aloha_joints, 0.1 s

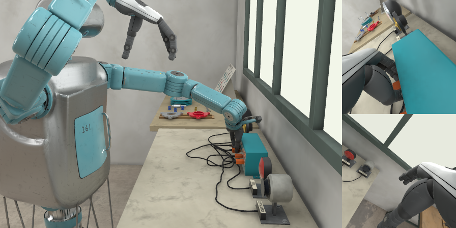R joints 128 38 -61 111 96 -115 74, 378 -158 478, 0 0 -100, 100 0 0, 96, tips 15 -12 123, 21 106 124, 4 106 125. L joints 87 34 -99 63 57 -98 142, 583 394 56, 15 7 -99, 29 -96 -3, 19, tips 3 -30 121, 22 -62 127, 6 -66 127. Torso joints 321. Base. Camera 617 -949 533, -22 94 -24, 97 22 -2
[1.516, 0.590, -1.723, 1.100, 0.998, -1.702, 2.484, 0.20, 0.003, -0.030, 0.121, 0.022, -0.062, 0.127, 0.006, -0.066, 0.127, 2.242, 0.659, -1.066, 1.941, 1.671, -2.015, 1.288, 1.00, 0.015, -0.012, 0.123, 0.021, 0.106, 0.124, 0.004, 0.106, 0.125, 0.321, 0.000, 0.000, 0.000]

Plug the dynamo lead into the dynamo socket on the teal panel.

[1.517, 0.589, -1.722, 1.102, 0.998, -1.699, 2.483, 0.35, 0.011, -0.023, 0.124, 0.021, -0.072, 0.124, 0.005, -0.073, 0.125, 2.242, 0.659, -1.066, 1.941, 1.671, -2.015, 1.288, 1.00, 0.015, -0.012, 0.123, 0.021, 0.106, 0.124, 0.004, 0.106, 0.125, 0.321, 0.000, 0.000, 0.000]
